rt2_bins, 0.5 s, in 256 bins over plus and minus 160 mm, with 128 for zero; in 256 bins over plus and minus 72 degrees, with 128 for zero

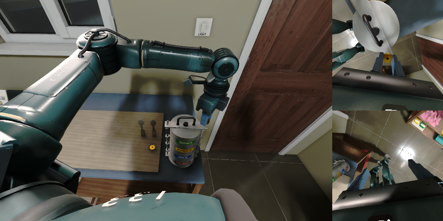R 281 -381 380, 0 1 -100, -48 -88 -1, 110. L 464 28 260, 1 0 -100, 96 -29 0, 23. Base. Head 23 43. Camera 106 32 610, 67 29 -68, 39 -92 0

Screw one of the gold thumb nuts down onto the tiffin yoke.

0 128 128 128 128 128 128 0 127 128 120 128 129 162 254 128 128 128 128 128
